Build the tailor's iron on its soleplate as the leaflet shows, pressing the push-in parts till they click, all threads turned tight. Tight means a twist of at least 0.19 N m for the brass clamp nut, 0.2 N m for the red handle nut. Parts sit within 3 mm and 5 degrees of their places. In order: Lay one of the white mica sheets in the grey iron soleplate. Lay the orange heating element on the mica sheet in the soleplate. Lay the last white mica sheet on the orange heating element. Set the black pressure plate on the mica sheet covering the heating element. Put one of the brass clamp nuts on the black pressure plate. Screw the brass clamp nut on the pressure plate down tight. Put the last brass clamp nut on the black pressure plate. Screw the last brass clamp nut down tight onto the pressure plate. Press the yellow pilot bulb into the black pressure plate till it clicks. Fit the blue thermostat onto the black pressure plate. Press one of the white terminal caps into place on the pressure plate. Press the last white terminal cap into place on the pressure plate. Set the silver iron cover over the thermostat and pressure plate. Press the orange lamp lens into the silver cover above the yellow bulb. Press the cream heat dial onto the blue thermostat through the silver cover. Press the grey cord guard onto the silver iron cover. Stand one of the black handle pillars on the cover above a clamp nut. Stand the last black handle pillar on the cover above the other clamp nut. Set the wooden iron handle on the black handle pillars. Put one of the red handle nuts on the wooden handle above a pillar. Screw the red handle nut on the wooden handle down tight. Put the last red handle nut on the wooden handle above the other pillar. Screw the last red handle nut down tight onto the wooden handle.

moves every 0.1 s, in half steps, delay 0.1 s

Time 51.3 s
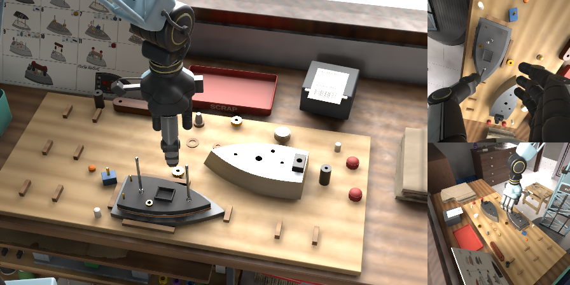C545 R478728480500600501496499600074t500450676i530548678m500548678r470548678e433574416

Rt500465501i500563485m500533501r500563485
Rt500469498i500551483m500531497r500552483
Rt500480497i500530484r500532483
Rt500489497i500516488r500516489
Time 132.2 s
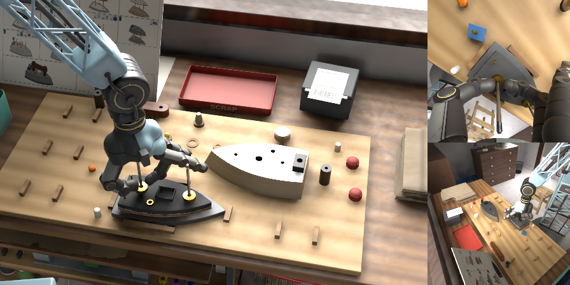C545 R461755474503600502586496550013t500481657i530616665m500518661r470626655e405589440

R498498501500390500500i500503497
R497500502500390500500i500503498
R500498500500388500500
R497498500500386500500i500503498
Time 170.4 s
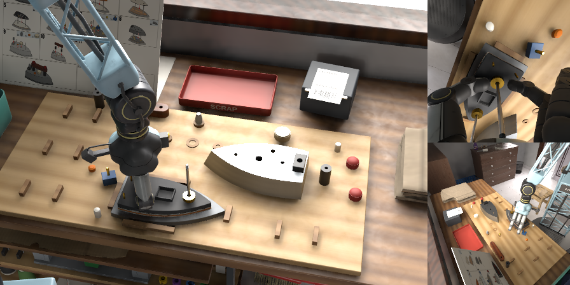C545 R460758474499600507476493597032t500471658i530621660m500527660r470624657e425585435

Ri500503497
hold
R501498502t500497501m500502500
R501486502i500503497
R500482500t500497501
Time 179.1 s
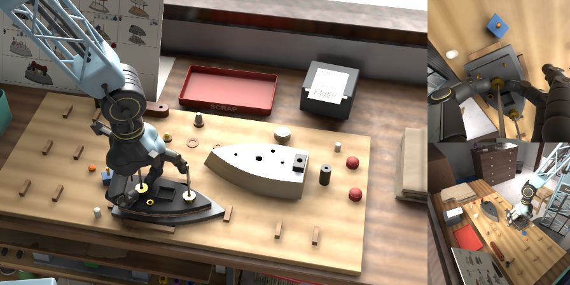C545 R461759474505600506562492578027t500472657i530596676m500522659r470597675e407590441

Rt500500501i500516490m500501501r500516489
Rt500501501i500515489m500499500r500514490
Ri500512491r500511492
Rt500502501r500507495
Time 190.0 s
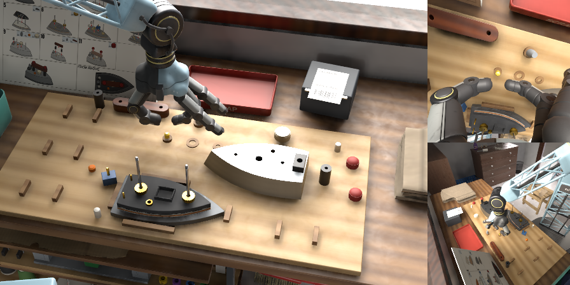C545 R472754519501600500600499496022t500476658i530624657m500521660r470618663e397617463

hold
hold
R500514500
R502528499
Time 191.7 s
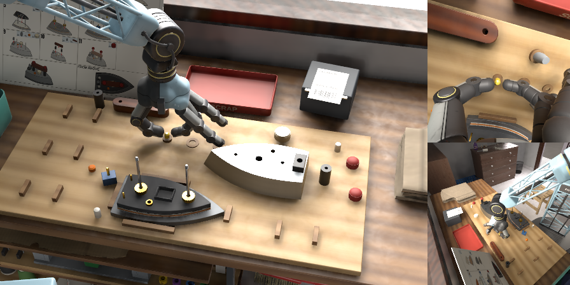C545 R472763519501600500600499496014t500480658i530624657m500517660r470619662e398623466

Rt500503500m500495500
Rt500504500m500495500
Rt500504500m500495500
Rt500500499m500498500
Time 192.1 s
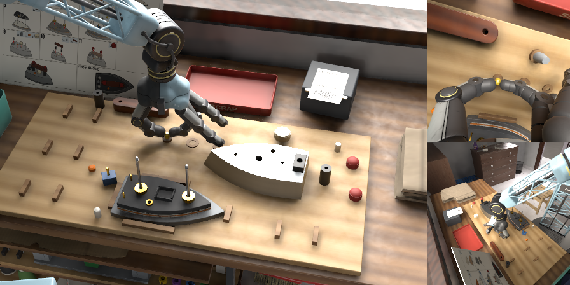C545 R472763519501600500600499496005t500483658i530624657m500512660r470619662e398623466

Rt500501498i500499501m500498498r500505495
Rt500502498i500494505m500496497r500502498
Ri500493506r500500499
Rt500504498i500492506m500494497r500498501
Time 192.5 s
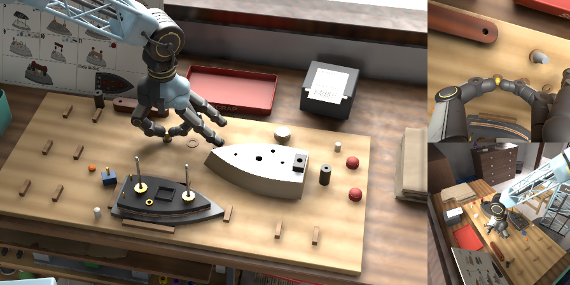C545 R472763519501600500600499496005t500483658i530622659m500511660r470618663e398623466

Ri500492506r500498502
Rt500505498i500492506m500493497r500498502
Ri500492505r500498501
Ri500492505m500492496r500496502
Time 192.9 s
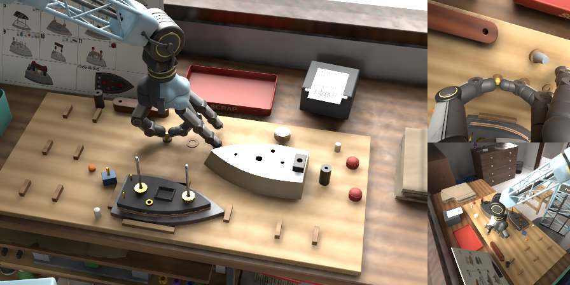C545 R472763519501600500600499496005t500483658i530612666m500511660r470613667e398623466

R502500499i500492505r500497502
R500494497i500492505
R499484496i500492505
R498472491500496500500t500505497i500492504
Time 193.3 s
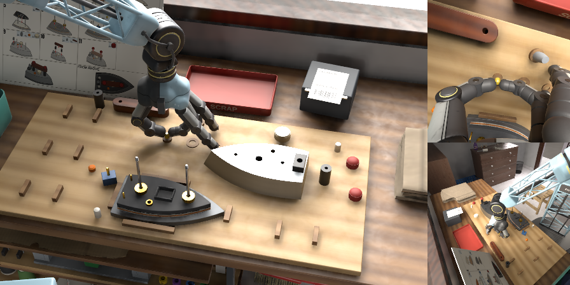C545 R472763519501600500600499496004t500483658i530603672m500511660r470605672e398622466

R498462484500490500500
R497448470500482500500
R494436452500474500500i500497501
R491422432500462500500
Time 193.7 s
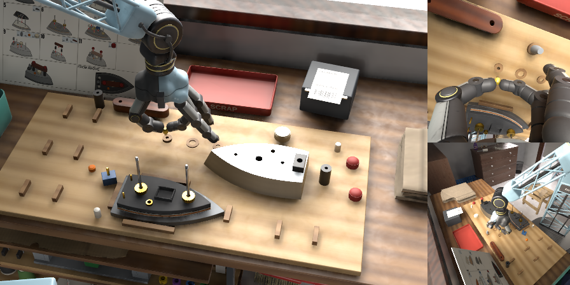C545 R471754515501600500600499505004t500483658i530596676m500511660r470605672e397616462

R489418416500452500500e496404425
R488418404497446500500
R486424398497444500500
R488430394497442500500
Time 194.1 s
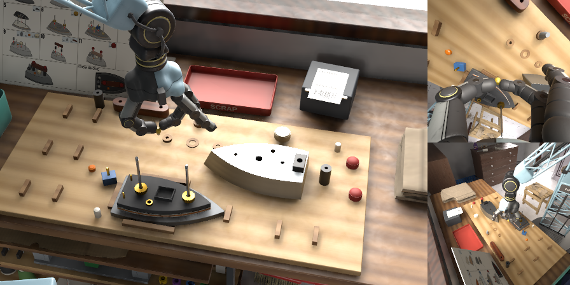C545 R469738498501600501593499537004t500483658i530594676m500511660r470605672e397597447

R489436393498442501500
R488450394497442500500
R488466401497444500500
R490490417497454500500e516460438
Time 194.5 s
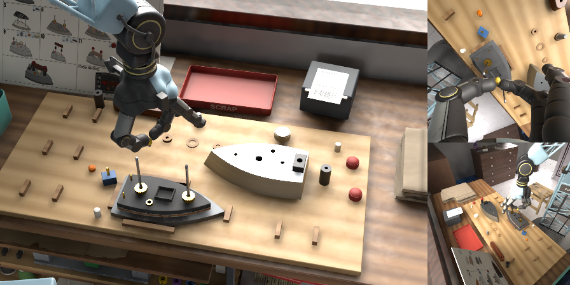C545 R467727476501600502571498571004t500483658i530594676m500511660r470606672e401578426

R494512439497466500500
R496542465497480500500
R498564484
R501582494498498501500
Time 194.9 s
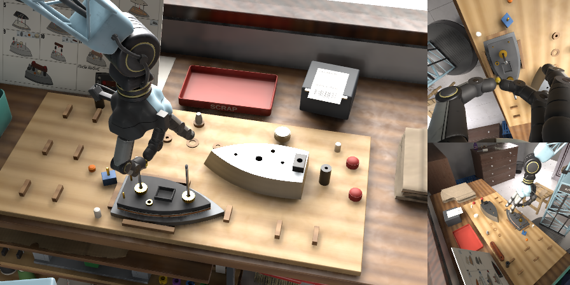C545 R465731466501600501554498584004t500483658i530594676m500511660r470606672e405573418

R500588500
R502574499
R500552500
R499526498
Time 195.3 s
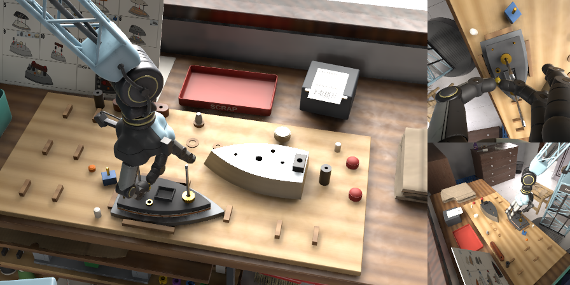C545 R466747465501600500553500585004t500483658i530594676m500511660r470606672e411580430

hold
hold
hold
hold
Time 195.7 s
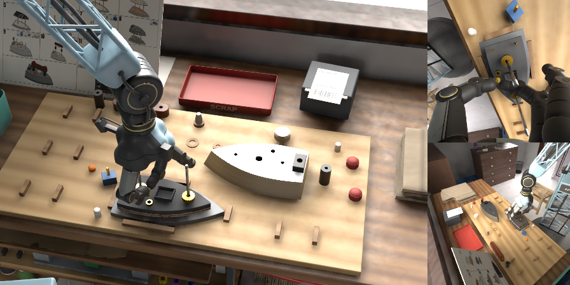C545 R465749465501600501553499584004t500483658i530594676m500511660r470606672e413582432

R501512502
R501524502
R500530503499500498500
R498524501
R497516500e501512514
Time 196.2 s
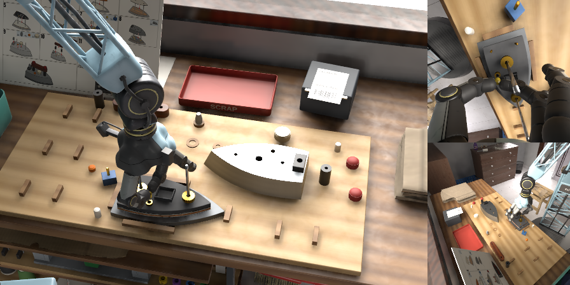C545 R466753466501600500554499584004t500483658i530594676m500511660r470606672e414584435

R502512499e503508508
R500508500e502504503
Re503500500
hold
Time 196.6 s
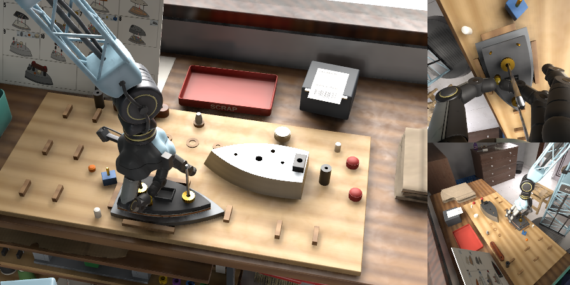C545 R465755466502600500554499584004t500483658i530594676m500511660r470605672e415586437

hold
hold
R500502500t500509495i500504498m500487493r500504497
R500504500t500513492m500480488r500505497
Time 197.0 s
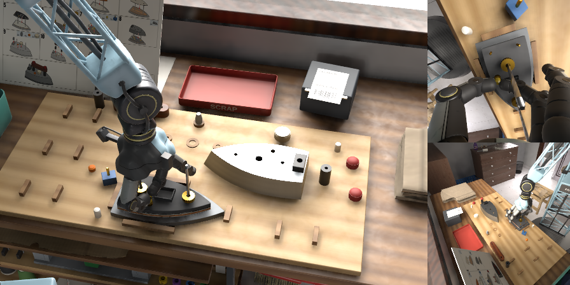C545 R465755466502600500554499584004t500483658i530594676m500511660r470605672e415586437

R500506500t500515491i500502499m500478486r500504497
R500508500i500499501r500503498
R500514500
R500518500i500498501
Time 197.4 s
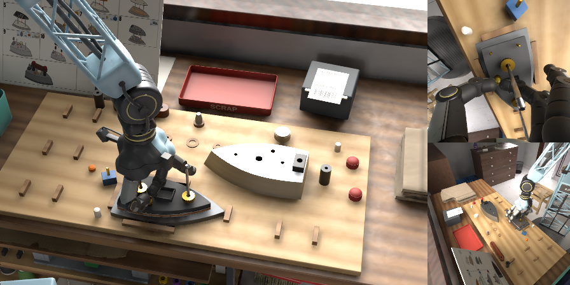C545 R465756466502600500554499584004t500483658i530597675m500511660r470606672e415586437

R502522499m500477485r500502498
R502526499
R500528500
R501528502
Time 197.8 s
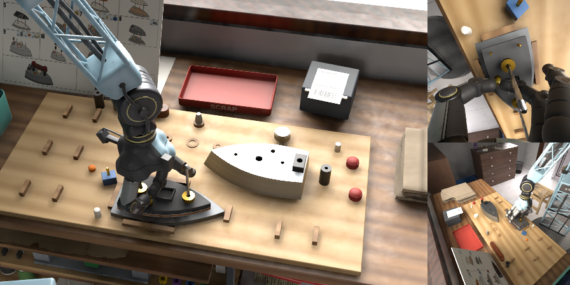C545 R465756465501600500553499585005t500483657i530595676m500512659r470604673e416586437

hold
hold
hold
R500514500
R500506500
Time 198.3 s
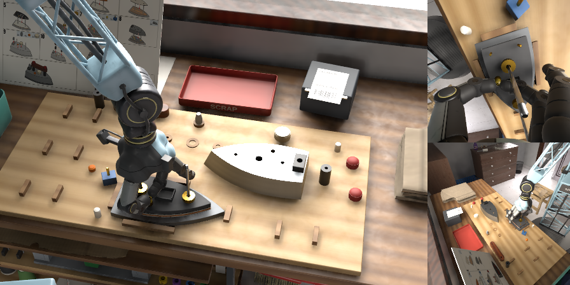C545 R465757466501600500553499585006t500483656i530595676m500512658r470602674e416587438

R500502500
R500496500
R500494500
R500492500
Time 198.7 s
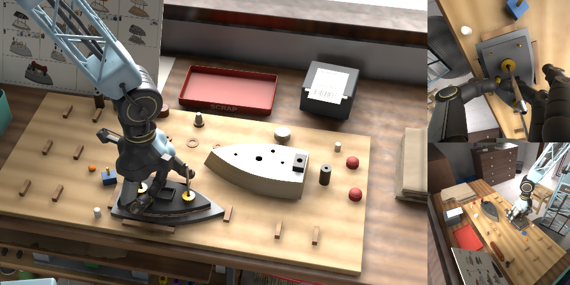C545 R465756466502600500553499584005t500484658i530595676m500511660r470602674e416586437

hold
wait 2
R500500500t500508495m500487492r500503498
R500502500t500500499m500499500r500501500
Rt500499500m500501500
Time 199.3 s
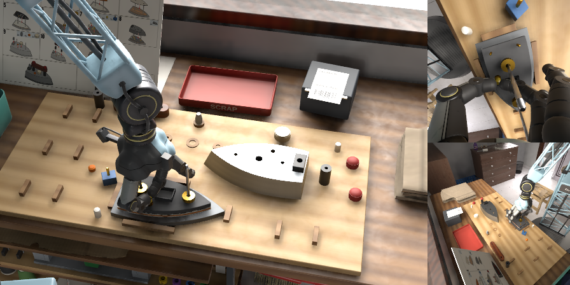C545 R465756466502600500554499584004t500484659i530595676m500511661r470601674e415586437

Rt500499500
Rt500499500m500502500
R500500500t500498500i500502499m500503500
R500490500t500494500i500507497m500507500r500505497
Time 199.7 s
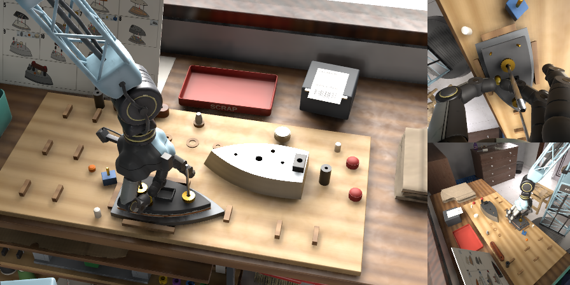C545 R465756466502600500553499584006t500483658i530595676m500512661r470602674e415586437

R500478500t500492500i500518490m500509500r500513491
R500458500t500491500i500520488m500510500r500515489e475480476
R500442500t500490500i500518488m500511500r500510493e468472464
R500418500i500513490r500511491e461460445
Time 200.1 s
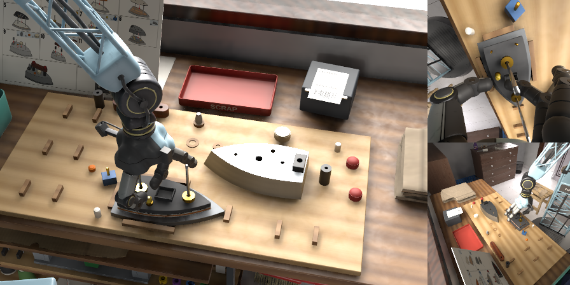C545 R465750466502600500554499584023t500475658i530612666m500522661r470614666e413584434

R499402498t500496500i500509493r500509493e458454431
R498402501500498500500i500506495e463456431
R495418506500494500500
R485450516498484501500r500502498
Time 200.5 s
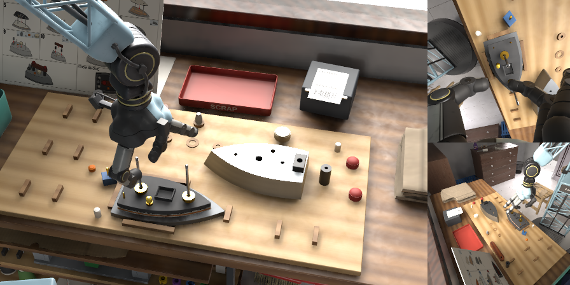C545 R465732466501600501553498585035t500470658i530624658m500528661r470623659e406575421

R472480529497472500500
R455514547499458498500r500501499
R443542558500444500500
R435566564501436502500
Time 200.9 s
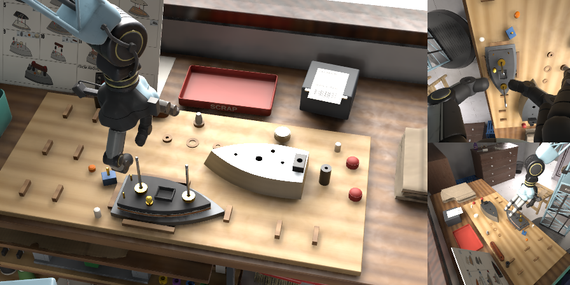C545 R458729472502600501533499595035t500470658i530624657m500528661r470624657e403573417

R434580565501434502500
R437582560501440502500
R446576551503450500500
R462562536503464500500
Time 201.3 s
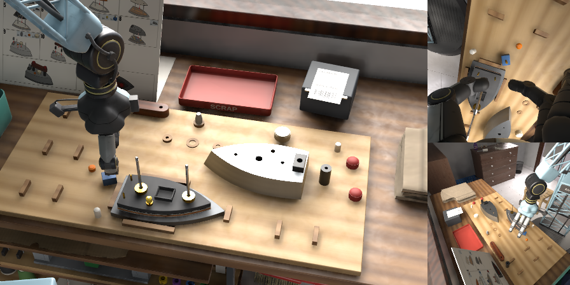C545 R446744485501600501490500599035t500470658i530624657m500528661r470625657e404580429

R477546522503476500500
R490524510501488502500
hold
R500500500
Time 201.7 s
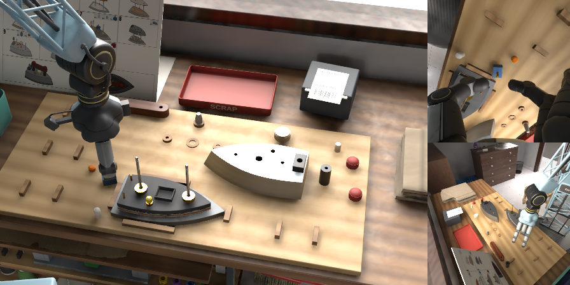C545 R441752489501600501475499597035t500470658i530624657m500528661r470625657e406586436

hold
hold
R500510500e497506510
R500524500e500514517
R500540500e509522526
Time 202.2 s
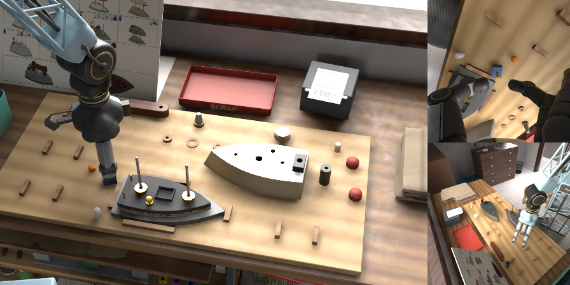C545 R441753489500600502475498597035t500470658i530624657m500528661r470625657e406586437

R500548500e516526528
R499542498e515524526
R499534498501502502500e513518520
R500522500e511512514
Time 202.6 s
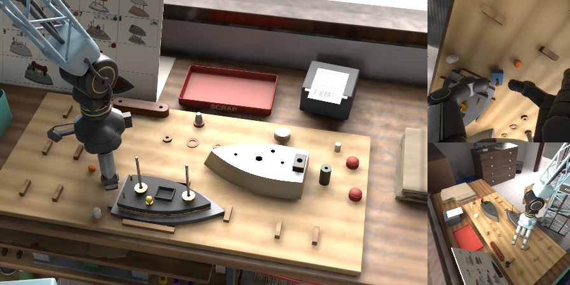C545 R441761489500600501475499597035t500470658i530624657m500528661r470625657e408591442

R502514499e507508510
R501506502e504502502
R500502500e503500500
hold
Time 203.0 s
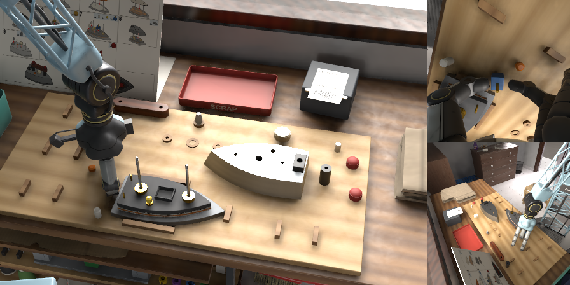C545 R441765489500600502476498597035t500470658i530624657m500528661r470625657e410593445

hold
R499498498502498499500t500504500m500496500
Rt500505500m500494500
hold
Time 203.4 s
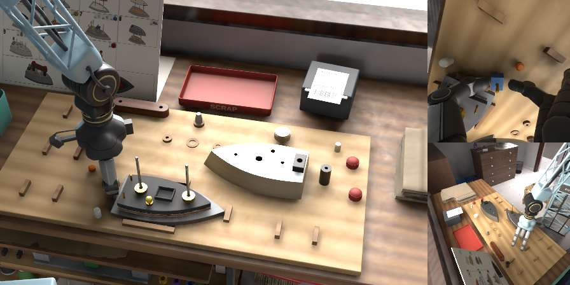C545 R441765489500600502476498597034t500470658i530624657m500528661r470625657e410593444

R500500500500498500500t500504500m500494500
Rm500494500
Rt500503499m500494499
Rt500499499m500499499
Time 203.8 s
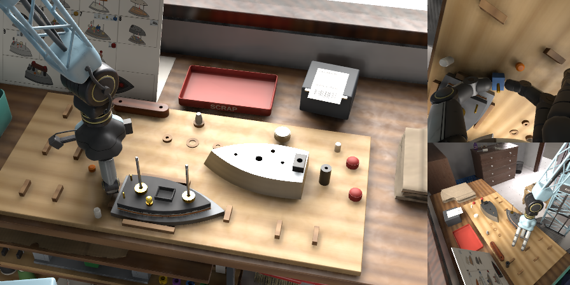C545 R441764489500600503474498597022t500475658i530624657m500521661r470625657e410593444

Rt500503498i500497502m500493496r500497503
Rt500508496i500493506m500486492r500493506
Rt500511494i500493506m500482490
Ri500492506r500492506
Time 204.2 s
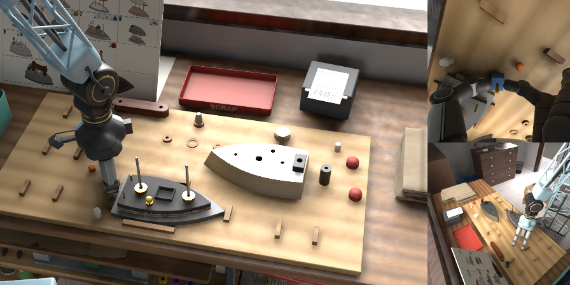C545 R441764489500600503474498597019t500475658i530622659m500518659r470622659e410593444

Rt500512494i500492506m500482491r500492506
Ri500492506r500492506
Ri500492505r500492505
R500498500i500492505r500492505
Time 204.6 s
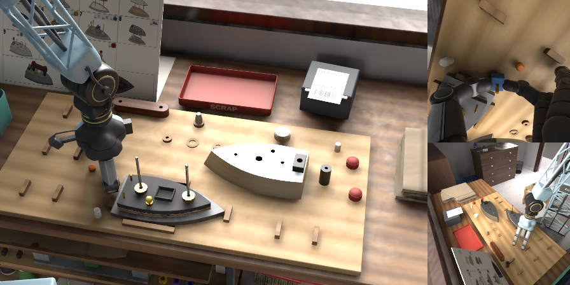C545 R441764489500600503474498597018t500476657i530612667m500517659r470613667e410593444

R500490500i500492505r500492505
R500482500i500492505r500492505
R500472500i500492504r500493504
R499464498
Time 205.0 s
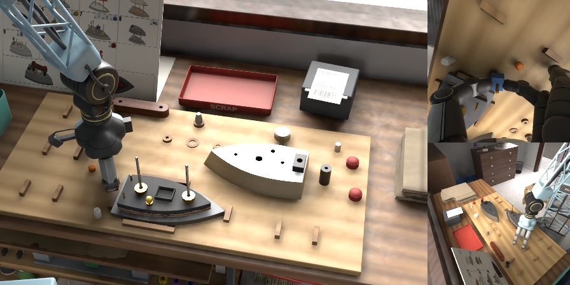C545 R441763489500600503474498597018t500476657i530603673m500517659r470603673e409592443

R499444498
R503424498499502498500i500497501r500498501
R520402490499510498500
R539390478498518501500
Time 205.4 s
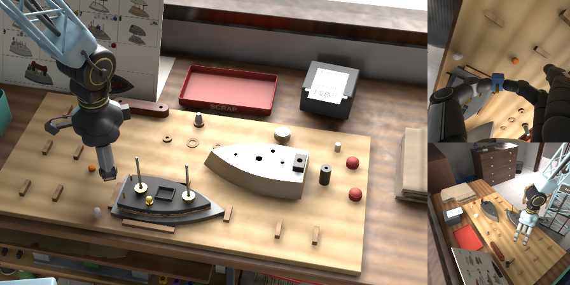C545 R441752488500600503475497597018t500476657i530597675m500517659r470599675e406585436

R560388467498526501500
R575396461500530500500e503454428
R585408456499536498500
R588420454497538500500
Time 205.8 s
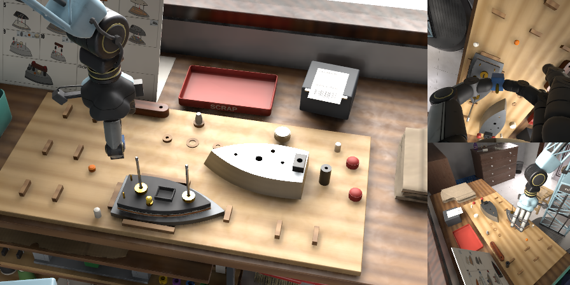C545 R452731483500600503490497599018t500476657i530595676m500517659r470598675e406574420

R586444455497538500500
R575472461499532498500
R555506471499524498500
R536536481500514500500
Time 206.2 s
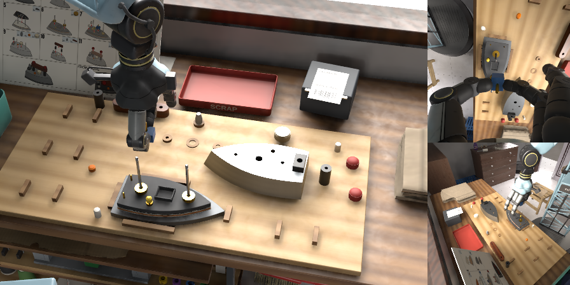C545 R468719474501600502515498599018t500476657i530595676m500517659r470598675e409570412

R518572491500508500500
R506596498
R500608500
R500604500e530550573
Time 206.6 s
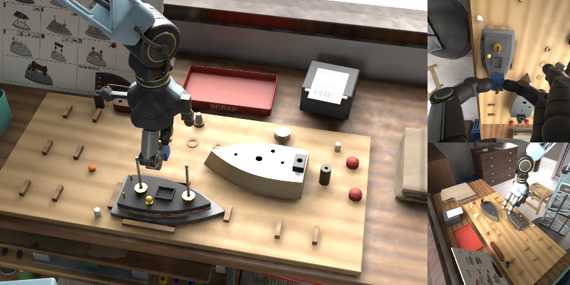C545 R473731471501600502522498597018t500476657i530595676m500517659r470598675e414575421

R500582500
R500558500
R500528500
R499510498
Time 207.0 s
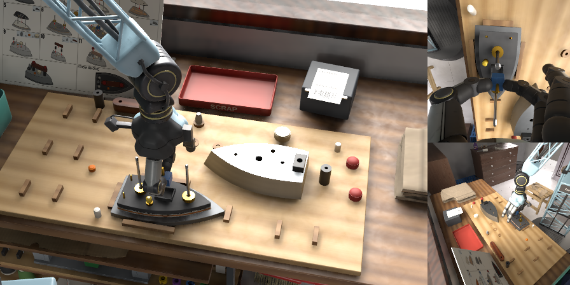C545 R473748472501600502522498597018t500476657i530595676m500517659r470598675e419583433

hold
hold
hold
R500512500500498503500
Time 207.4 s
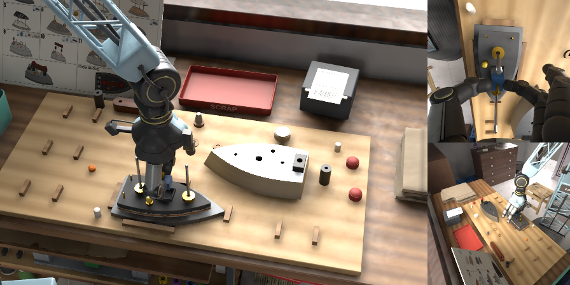C545 R473749471501600502522498597018t500476657i530595676m500517659r470598675e420584434

R500524500499496506500
R503530500
R503524500500498503500
R497518500
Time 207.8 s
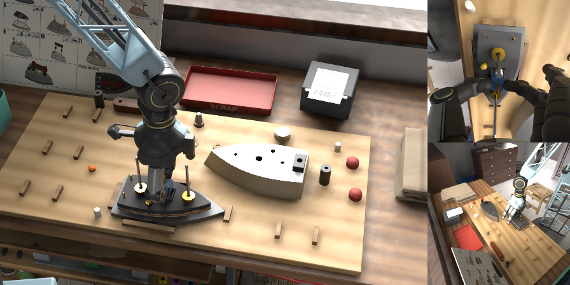C545 R473753471499600502521499598018t500476657i530595676m500517659r470598675e423586436

R500512500
R500506500
hold
hold
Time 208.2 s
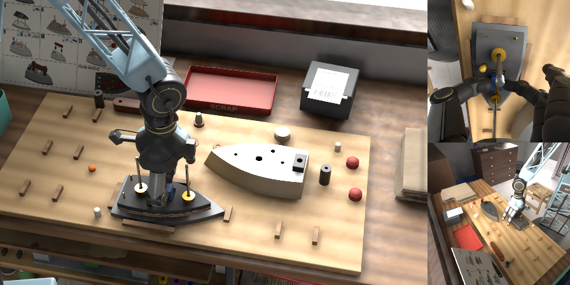C545 R473756471498600502520499598018t500476657i530595676m500517659r470598675e425588438

hold
R500504500t500517491i500501500m500475485
R501508502t500519490i500501500m500471482
R501510502t500520489i500499500m500470481
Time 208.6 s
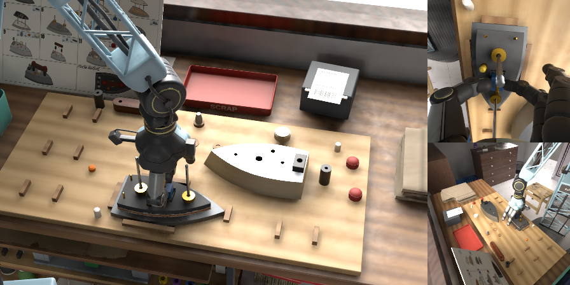C545 R473756471498600502520499598017t500476657i530595676m500517659r470598675e425588438

R501508502
R500510500t500520489
R500516500
R501522502
